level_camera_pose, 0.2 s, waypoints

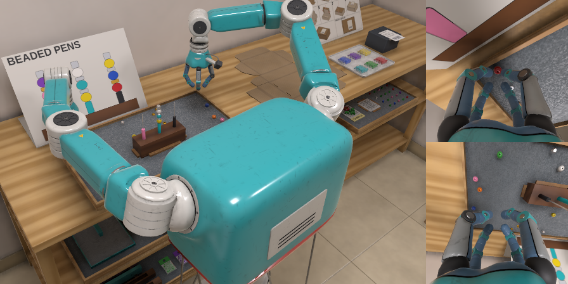R -7 753 1188, 2 100 -3, -100 2 0, 24, tips 0 -19 123, 18 0 123, 0 19 123, -19 0 123. L -416 878 1041, 0 100 0, 61 0 79, 24, tips 0 18 123, 19 0 123, 0 -19 123, -19 0 123. Base. Camera 930, 4 65 76, 100 -6 0
R498688547502600497400502500024t500500500i500500500m500500500r500500500 L396719510500600500561500579024t500500500i500500500m500500500r500500500 B500500500

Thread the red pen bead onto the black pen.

R505692557501600498400501500024i501500500
